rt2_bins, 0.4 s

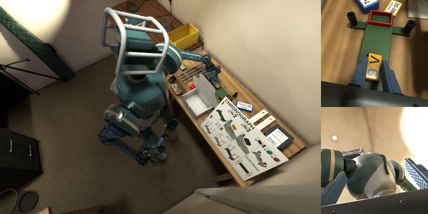R 148 -187 1000, 23 53 82, 46 68 -57, 110. L 323 443 897, 60 -27 -75, -55 -82 -14, 25. Base. Camera 410 -324 1896, -33 35 -87, 86 49 -13

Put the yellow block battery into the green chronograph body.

0 128 128 128 128 128 128 0 129 131 125 98 130 128 253 128 128 128
